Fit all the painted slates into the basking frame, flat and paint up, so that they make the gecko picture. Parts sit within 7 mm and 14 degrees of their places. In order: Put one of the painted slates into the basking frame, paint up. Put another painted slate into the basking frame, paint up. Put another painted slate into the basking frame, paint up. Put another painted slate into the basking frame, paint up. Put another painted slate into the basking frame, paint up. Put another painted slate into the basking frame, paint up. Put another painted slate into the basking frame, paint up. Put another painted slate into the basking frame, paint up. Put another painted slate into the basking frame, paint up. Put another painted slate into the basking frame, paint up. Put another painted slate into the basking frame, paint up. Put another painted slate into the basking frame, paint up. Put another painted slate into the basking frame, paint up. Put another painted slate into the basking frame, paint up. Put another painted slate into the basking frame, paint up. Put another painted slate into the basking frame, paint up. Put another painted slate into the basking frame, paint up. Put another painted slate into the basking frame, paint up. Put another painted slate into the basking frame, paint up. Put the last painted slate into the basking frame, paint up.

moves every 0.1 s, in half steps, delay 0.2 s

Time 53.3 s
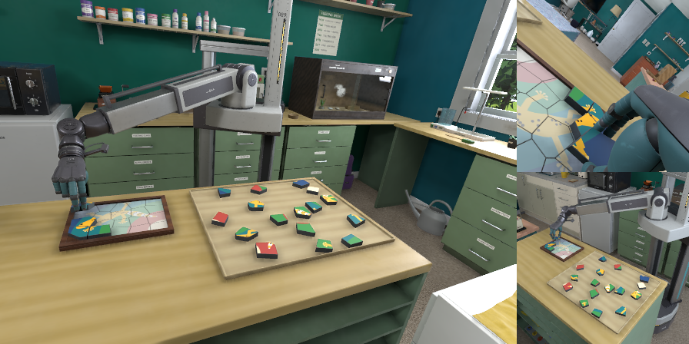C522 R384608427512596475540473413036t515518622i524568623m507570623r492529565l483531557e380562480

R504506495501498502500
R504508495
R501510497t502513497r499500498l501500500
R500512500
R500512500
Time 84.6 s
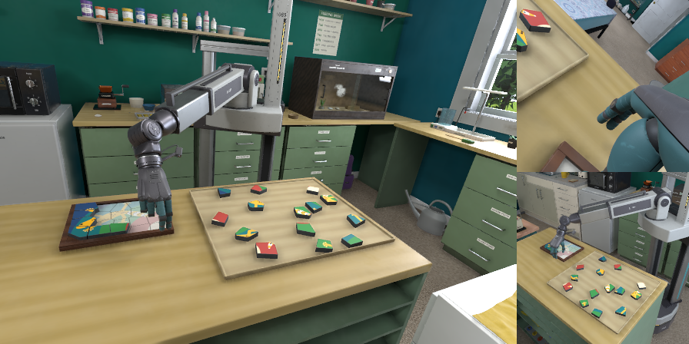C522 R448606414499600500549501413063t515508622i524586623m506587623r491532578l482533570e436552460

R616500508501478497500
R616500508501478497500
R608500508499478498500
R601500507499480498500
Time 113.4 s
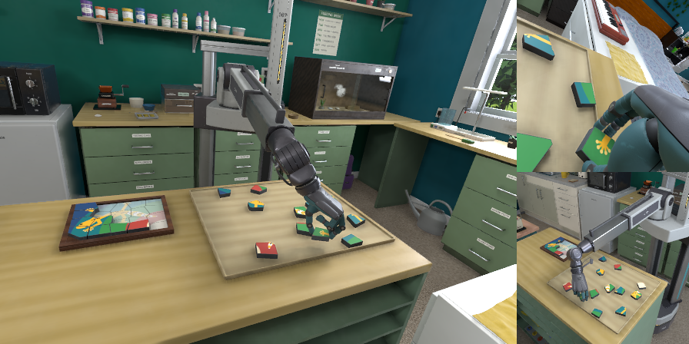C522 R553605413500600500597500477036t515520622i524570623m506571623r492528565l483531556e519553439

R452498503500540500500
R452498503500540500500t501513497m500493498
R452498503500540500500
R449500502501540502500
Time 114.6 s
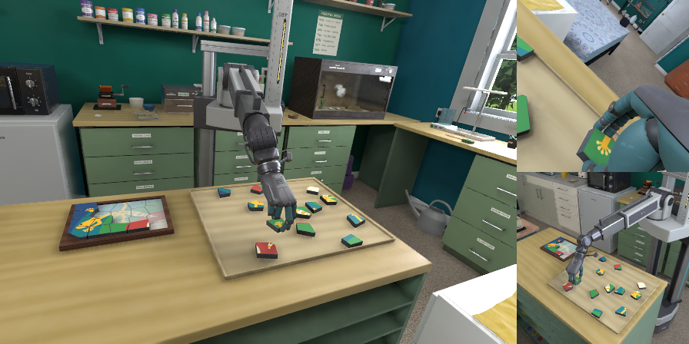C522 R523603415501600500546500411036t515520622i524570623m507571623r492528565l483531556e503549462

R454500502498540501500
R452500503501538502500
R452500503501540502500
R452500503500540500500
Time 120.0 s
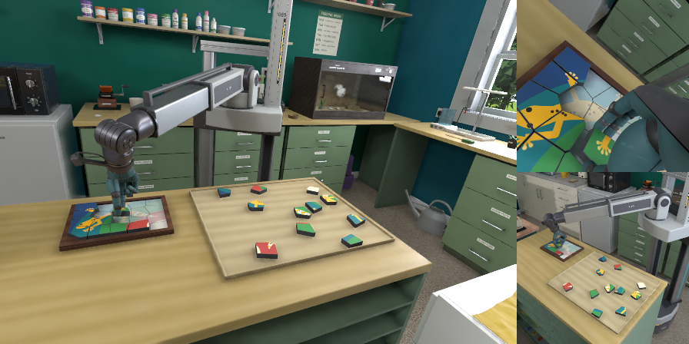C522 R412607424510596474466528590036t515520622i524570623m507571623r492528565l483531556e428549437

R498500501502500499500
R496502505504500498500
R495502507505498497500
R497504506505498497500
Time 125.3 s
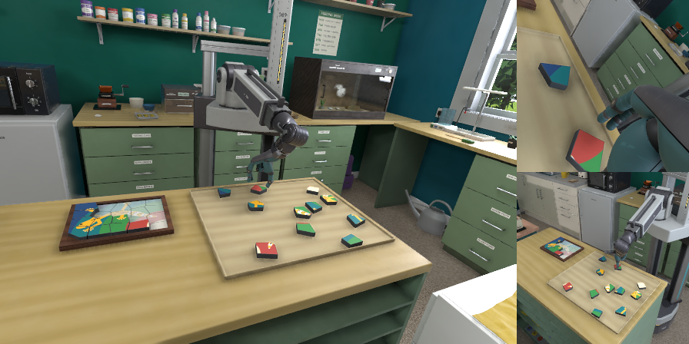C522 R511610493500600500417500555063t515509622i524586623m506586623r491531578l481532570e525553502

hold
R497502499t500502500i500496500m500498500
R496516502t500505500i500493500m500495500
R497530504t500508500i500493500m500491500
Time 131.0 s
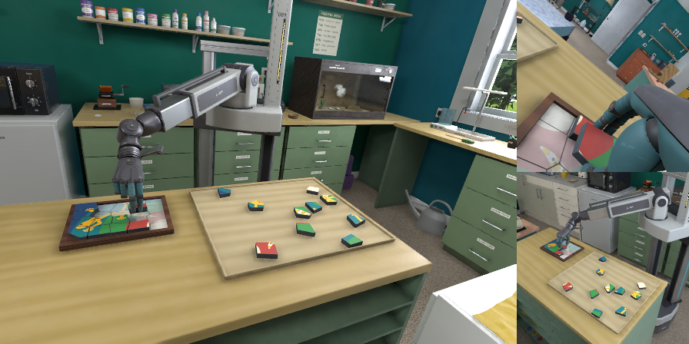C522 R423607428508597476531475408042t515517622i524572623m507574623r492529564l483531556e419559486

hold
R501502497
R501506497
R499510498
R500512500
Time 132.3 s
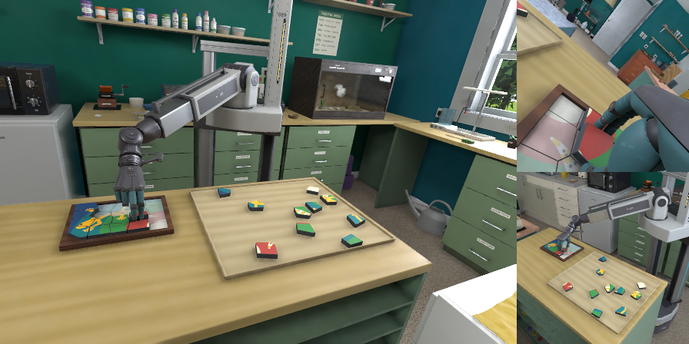C522 R423612428508597476532474409042t515517622i524572623m507574623r492529564l483531556e418564485

hold
hold
R502500499500498500500t501507499i499498500m500495499
R502502499t500501500i500499500m500499500r500500499l500500501
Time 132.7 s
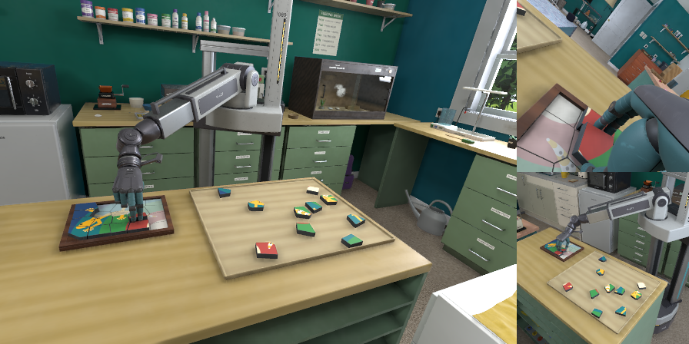C522 R423612427508597476532474409042t515517622i524572623m507574623r492529564l483531556e418564484

R499502498t500499500i500501500m500501500r500500501l499500500
Rr499500500l501500500
Rt500499500i500501500m500501500r500500499l501500500
Ri500502500m500501500r500500499
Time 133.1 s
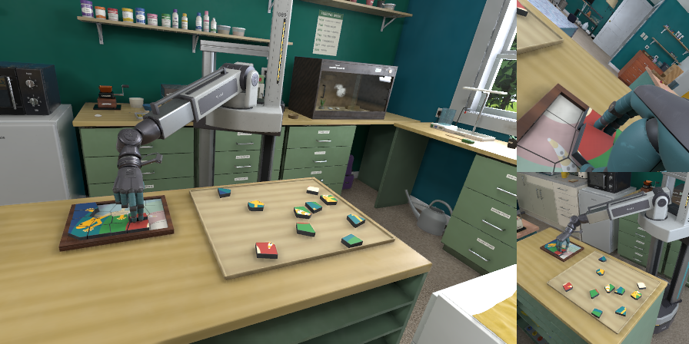C522 R423613427509597476533474409044t516515622i524573623m507575624r492529564l483531556e418565484

R500498500t500495500i500505500m500504500
R502494499t500493500i500510500m500509499r500500503l500500502
R504478500505498502500t499491500i500512500m500511499r499501510l499500507
R515462503508494502500t499491500i500512499m499511499l499501511
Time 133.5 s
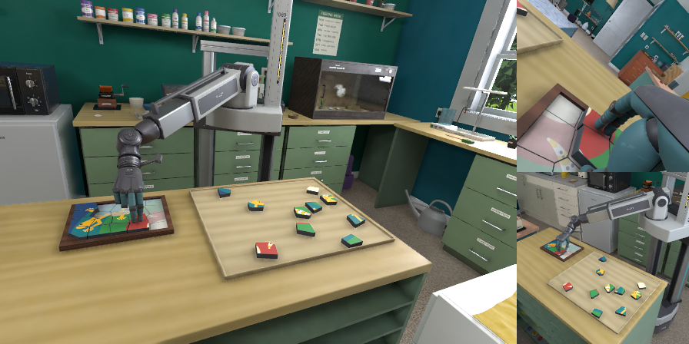C522 R423613427509597476533474409048t516513622i524576623m507578624r492529564l483531556e418565484

R544466515514486504500t500495500r499502508
R575480526518476508500r500502505l500501506
R592492532521470509500t500501500r500501503l500501504
R599496536520470512500l500501503
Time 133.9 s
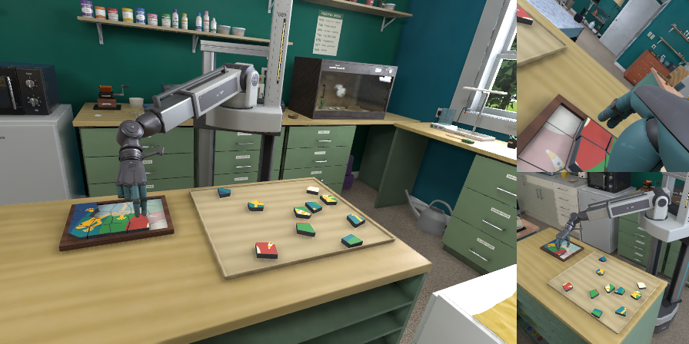C522 R427607428508598481538480410072t515503622i524590623m506590623r491530574l482532566e421558483

R599498537517470511500r500500501
R602500538515468510500
R605500539509466504500
R606500541504466500500
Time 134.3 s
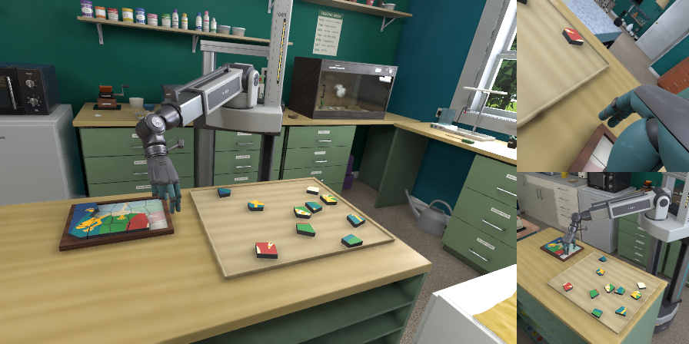C522 R447606436502600496557496418073t515503622i524591622m506591623r491531578l482532570e436552482

R605500544502466499500
R604500542501466497500
R606502541501466497500
R606502541501466497500
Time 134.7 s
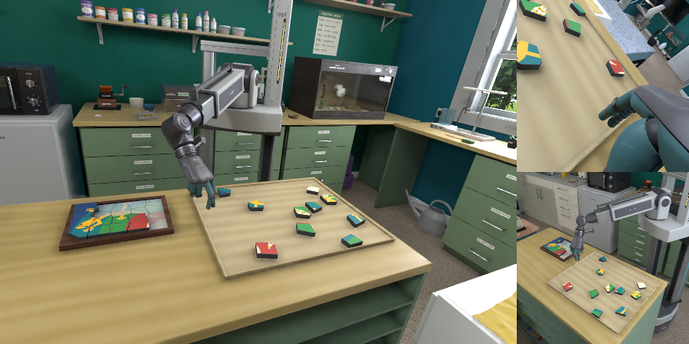C522 R469606445499600500575501434073t515504622i524591622m506591623r491531578l482533570e452550484

R599500540501468497500
R591500535501470497500
R580502530501474497500
R569504527499478498500
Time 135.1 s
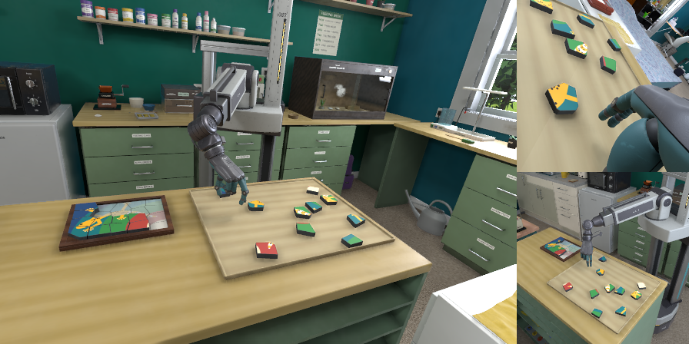C522 R490606454499600500589501454073t515504622i524591622m506591623r491531578l482533570e467550487

R554508521499482498500
R543514516502486499500
R525518509502492499500
R511520503
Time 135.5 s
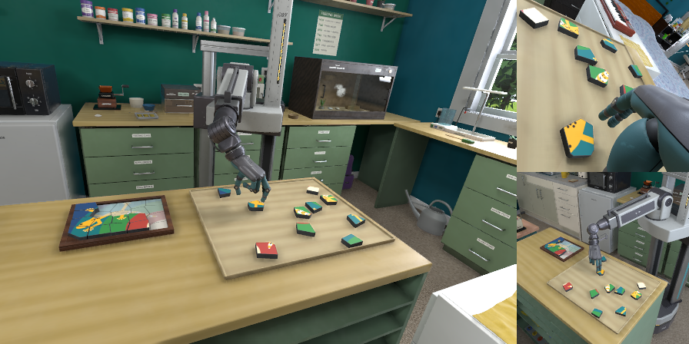C522 R505607460499600499595501469073t515504622i524591622m506591623r491531578l482533570e478551489

R502514499
hold
hold
hold
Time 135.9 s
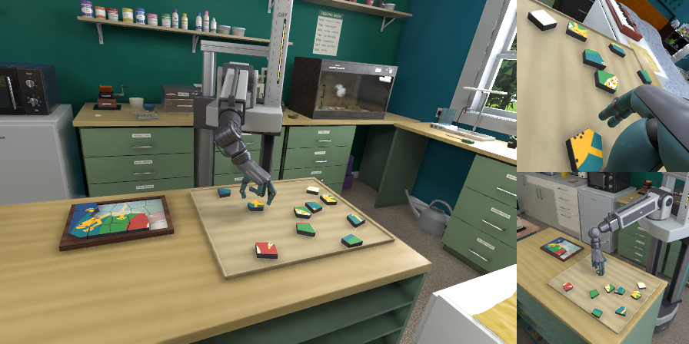C522 R509610461499600500596501472073t515504622i524591622m506591623r491531578l482533570e481554489

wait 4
R498516501499498498500t500504500i500492501m500496501
R497530504t500507500i500490501m500493501
R496530502t500510500m500490500
R497520499t500510500i500496500m500490500
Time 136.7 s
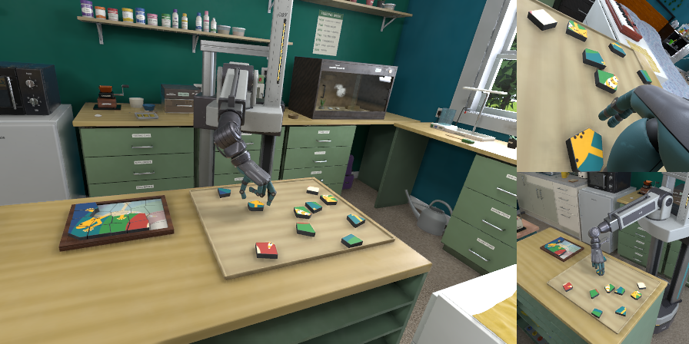C522 R509611461500600500596500473071t515504622i524589623m506591623r491531578l482533570e481555489

R499510498i500497500m500495500
Rt500497500i500497500m501500500
Rt500497500i500501500m500498500
Rt500503499i499499500m500495499r500500498l501499499
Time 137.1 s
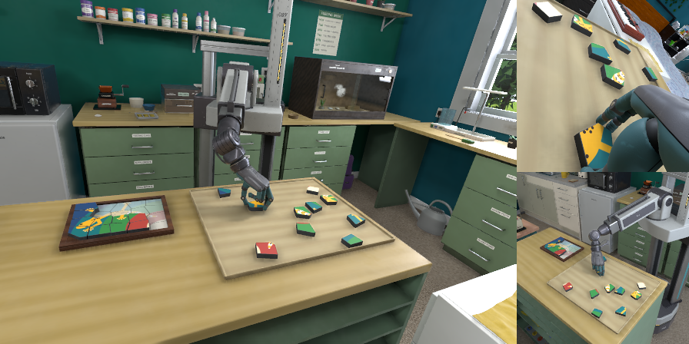C522 R509616461500600500596500473053t515513622i524581623m506581623r491531578l482533570e481559489

Rt501511499i499495500m500491499r500499496l501499496
Rt501512498i499494499m500492498r500499496l502499496
Rt500512498i500494499m500491498r500499496l502499496
R497498499i500494499m500491498r500499496l501500496
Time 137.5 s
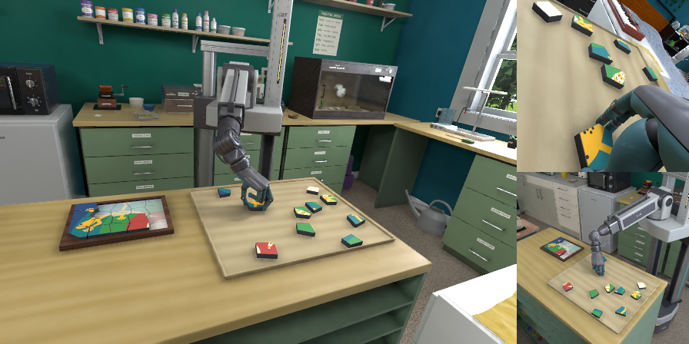C522 R509616461500600500596500473052t515512622i523579623m506580623r491531577l482532568e481559489

R497478499r500499496l501499496
R494456497500504500500r500499496l501499496
R469444489500514500500r500499496l501500496
R443448483501524502500
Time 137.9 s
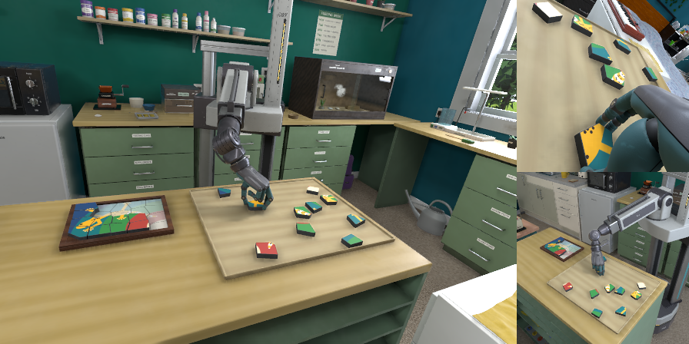C522 R509614461500600500596500473051t516513622i524578623m507579623r492530572l483531563e481557489

R424466477500532500500m499490498r500499496l500500498
R416484475500538500500
R412496475500538500500r500500496l500500499
R412500475501538502500
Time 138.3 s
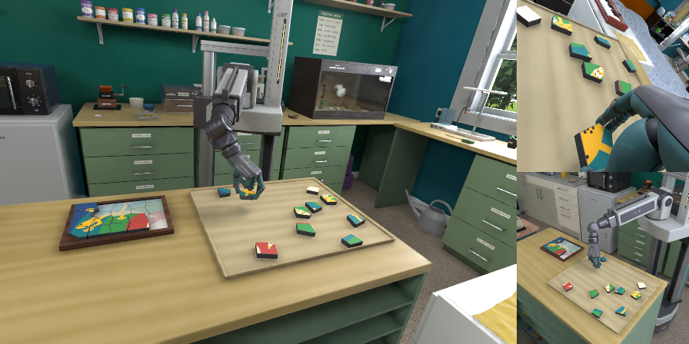C522 R499604459500600500591500459051t516513622i524578623m507579623r492528568l484531558e474549491

R412502475501538502500
R412502475500540500500
R413500474500540500500r500500497
R413500474501538502500
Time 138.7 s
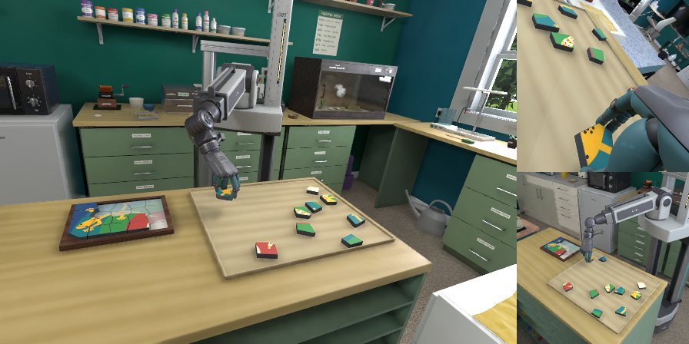C522 R481604454500600500576500435051t516513622i524578623m506579623r492528566l483531557e461549493

R412502475499538503500
R411502473499540503500
R411502473499540503500
R413500474500538500500
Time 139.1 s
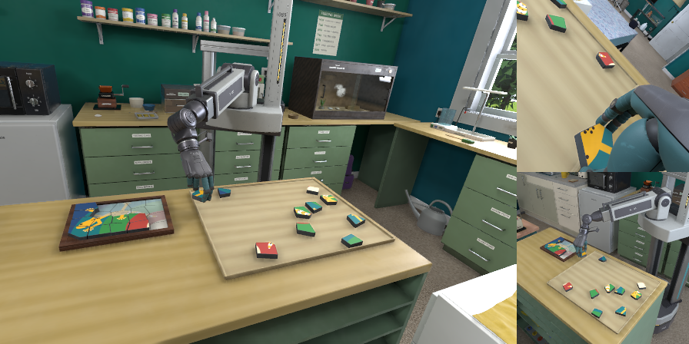C522 R463604449501600500556500417051t516513622i524578623m506579623r492528565l483531556e451549493

R412500475500538500500
R413500474499538503500
R412502472499540503500
R413502474501540502500t498512498r500501498
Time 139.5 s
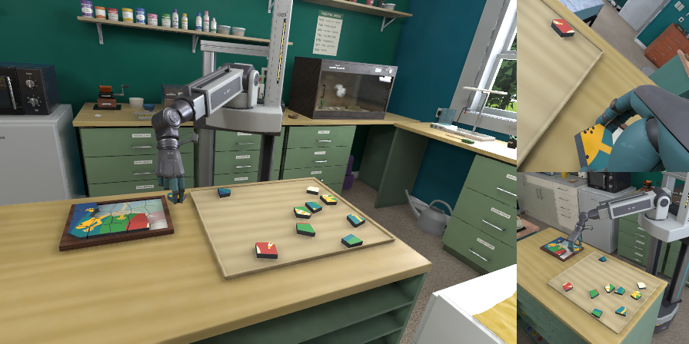C522 R444604444501600500531500405051t516513622i524578623m506579623r492528565l483531556e441549492

R412500475501540502500
R413500474499538503500
R412500472499538503500
R413500474499538503500
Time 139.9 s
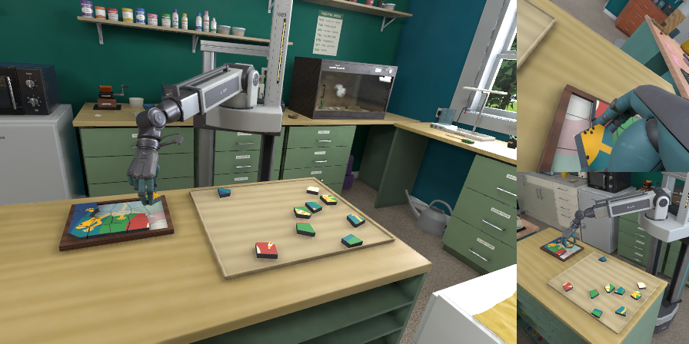C522 R426604439501600501503501400051t514513622i524578622m506579623r492529564l483531556e432549489

R419500475493536504500
R425502479488534504500
R440510482487528505500t501512498
R454516486489520506500
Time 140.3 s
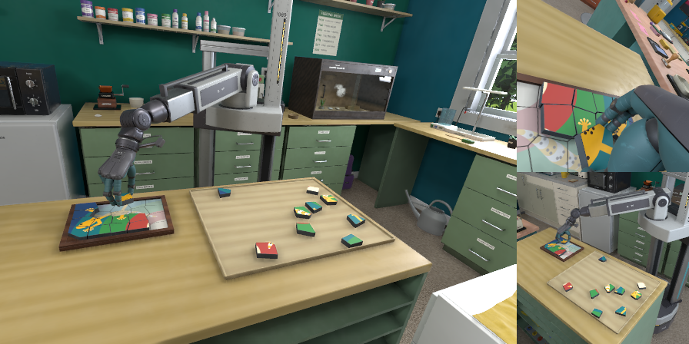C522 R408604434500600499476499403051t514513622i524578622m506579623r492529564l483531556e423550485

R473520492493512504500
R489520497496506502500
R499514498
R501506497499500503500
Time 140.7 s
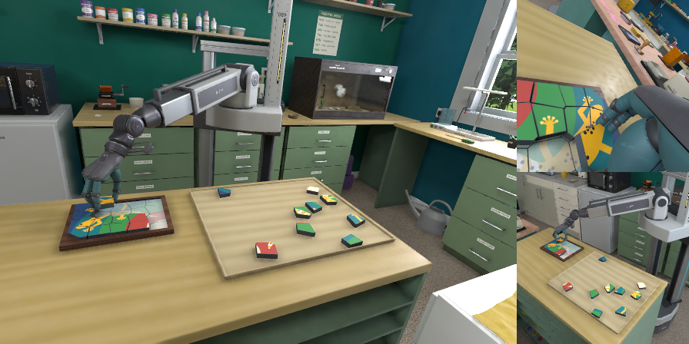C522 R398606431497600491462491408051t515513622i524578622m506579623r492529564l483531556e419554484

hold
hold
R500500500
R500504500501498502500
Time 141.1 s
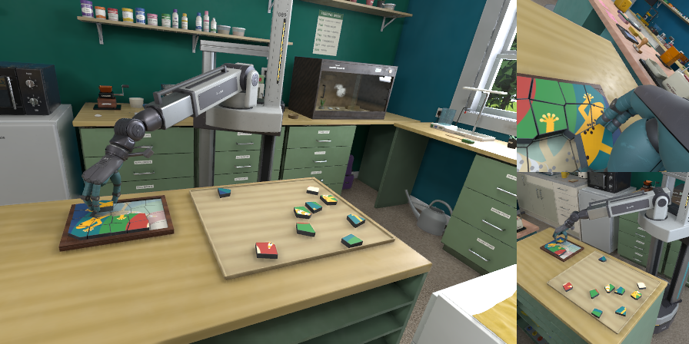C522 R398608431496599490461490408051t515513622i524578622m506579623r492529564l483531556e420556484

R500508500501496502500
R500510500
R500510500
R500512500
R500512500
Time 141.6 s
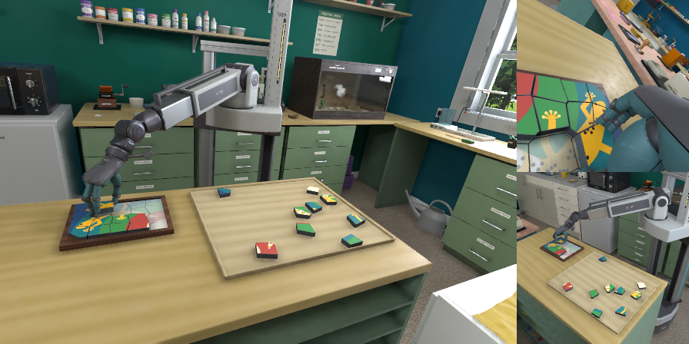C522 R398609431495599491463490408051t515513622i524578622m506579623r492529564l483531556e419557484

R497508495
R495502491
R492498489
R493498490
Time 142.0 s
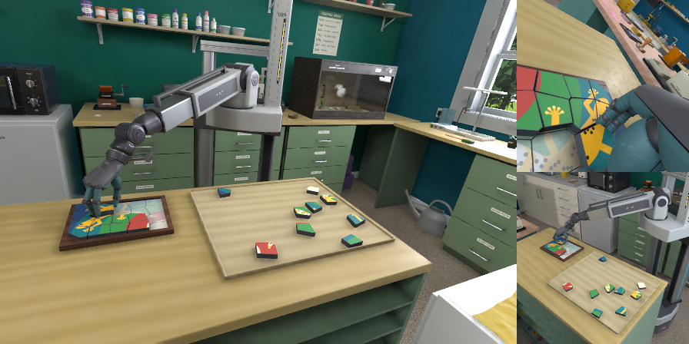C522 R398612431495599491463490408051t515513622i524578622m506579623r492529564l483531556e419559484

R493500490498500501500
R498504496488500507500
R501506502478500510500
R502504504481500508500
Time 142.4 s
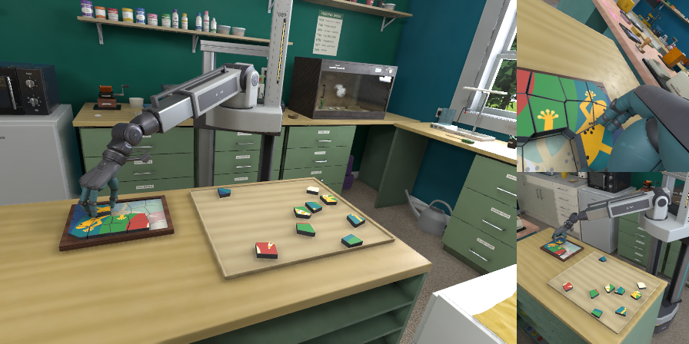C522 R396612429495599490463489408051t515513622i524578622m506579623r492529564l483531556e418559482

hold
hold
hold
R500502500t500506499i500497500m500495499r500500499
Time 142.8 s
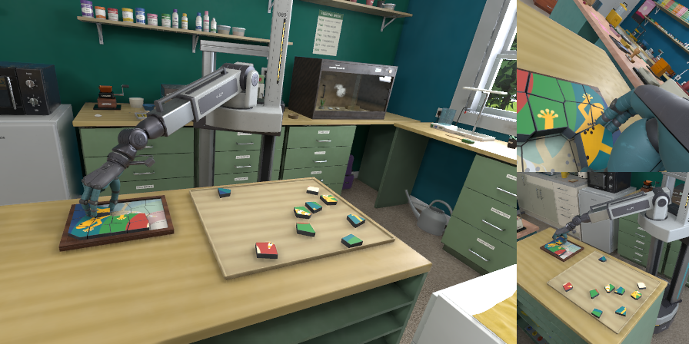C522 R396612429490597480464477410051t515513622i524578622m506579623r492529564l483531556e420563487

R500504500t499500500i500499500m500499500r500500499l500500499
Rt500499500i500501500m500501500r499500500l499500500
R499502498t500499500r499500500l500500501
Rt500499500i500501500m500501500r500501500l501500501
Rt500498500i500501500m500501500r501500500l501500500
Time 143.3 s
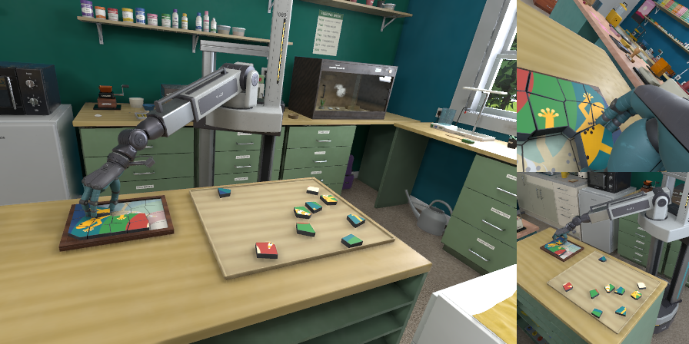C522 R396613429490597480464477410053t515512622i524579623m506581623r492529564l483531556e420563487

R499500498t500494500i500505500m500505500l501500501
R502494499500498500500t500492499i500508500m500507499r499501504l500500502
R504478500504498498500t500492499r499501506l500500508
R514464501507494496500t500498500m500503500l499500506
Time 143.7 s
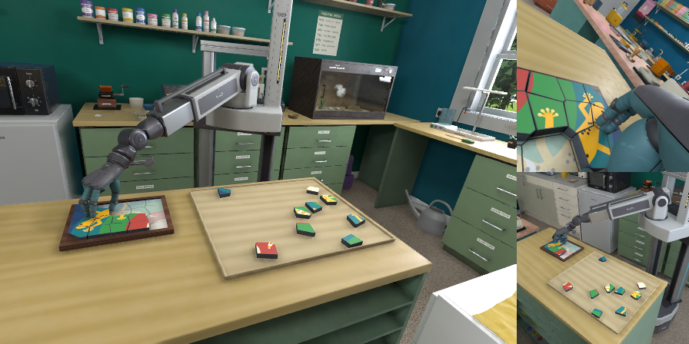C522 R396613429490597480464478410057t515511622i524582623m506583623r493529565l483531556e420563487

R542466507513484495500t500502500l499501509
R573478513517474493500r500501503
R590492520520468494500l500502504
R595498521520466494500r499501503l501501502
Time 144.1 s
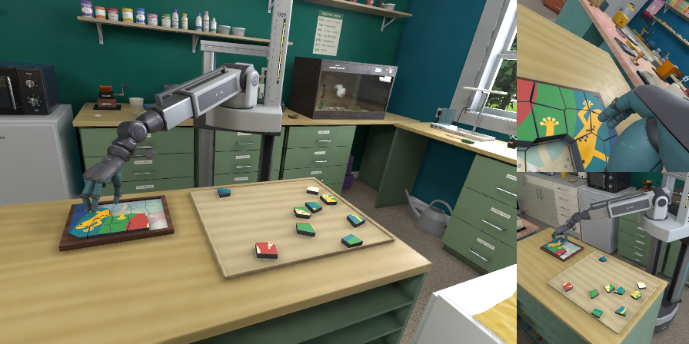C522 R400607430493599484468483407068t515505622i524588623m506589623r492530571l482531564e421557487

R600500521518466495500m500499500r499501503l501501502
R604500524514464497500l501501503
R607500526508462498500r500500502
R612502526504460498500
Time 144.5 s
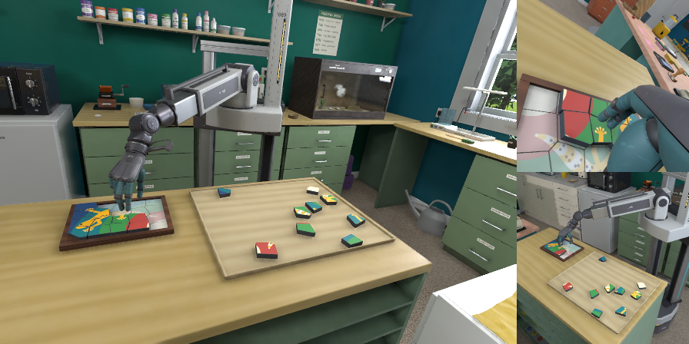C522 R420606435499600496490496401067t515507622i524588623m506589623r491531575l482532568e430552487

R613502528502460499500r500500501
R613502528502460499500
R611502529501460497500
R613502528501460497500
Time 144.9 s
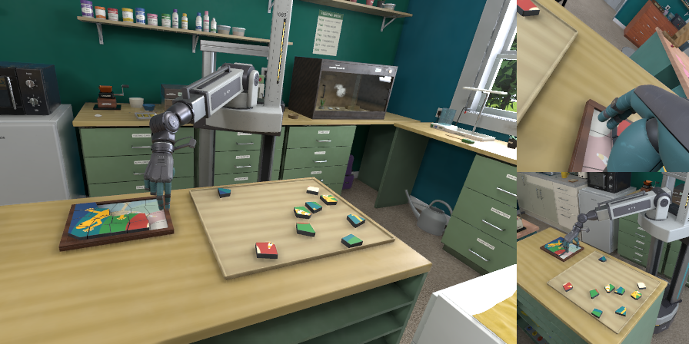C522 R443606441499600500518500402067t515507622i524588623m506588623r491532578l482532570e443551490

R611500529501460497500
R612500531501460497500
R612500531501460497500
R613502533501460497500
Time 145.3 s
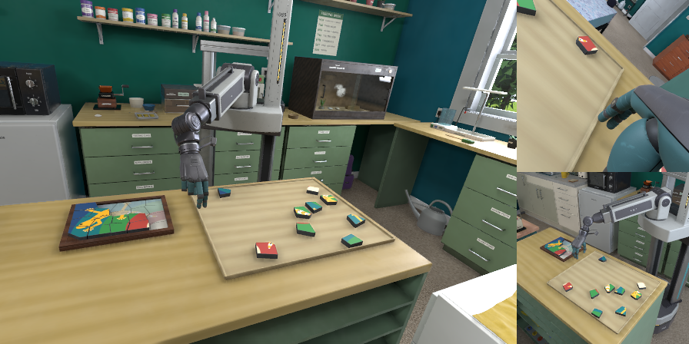C522 R466606447499600500545500411067t515507622i524588623m506588623r491532578l482533570e456550494

R612502531501460497500
R610500532501460497500
R610500532502460499500
R609502534500460500500
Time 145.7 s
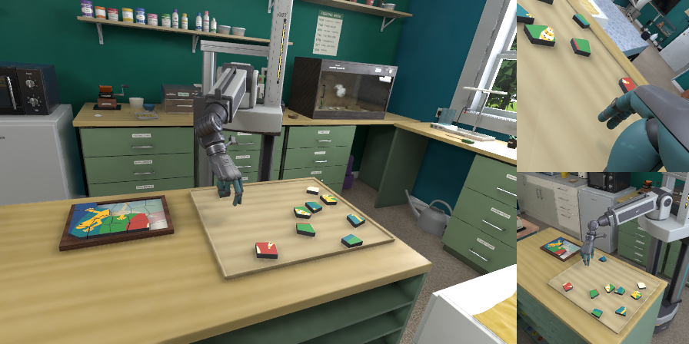C522 R489606453499600500568500427067t515507622i524588623m506588623r491532578l482533570e470550495

R609502534501460497500
R609500534501460497500
R611500534501460497500
R611502534501460497500
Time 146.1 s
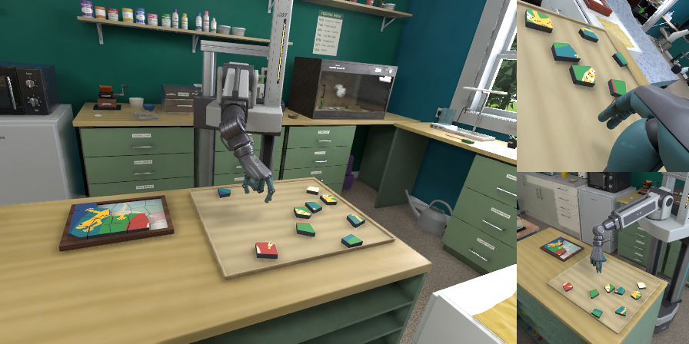C522 R512606460499600500586501449067t515507622i524588623m506588623r491532578l482533570e485550496

R609502534501460497500
R607500535501460497500
R607500535501460497500
R607500535501460497500
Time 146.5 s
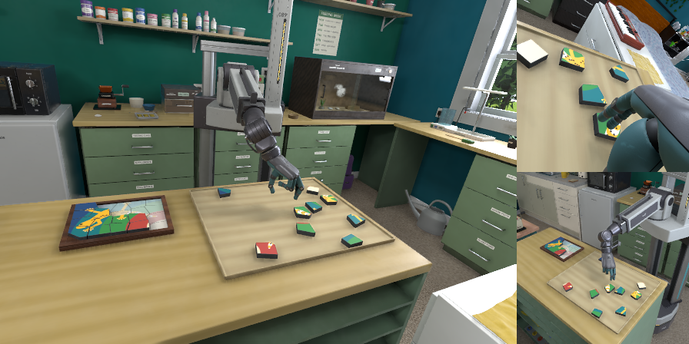C522 R535606468499600500597501475067t515507622i524588623m506588623r491532578l482533570e502550495

R602500534502462499500
R595500533502466499500
R586502529501468497500
R574504524501472497500
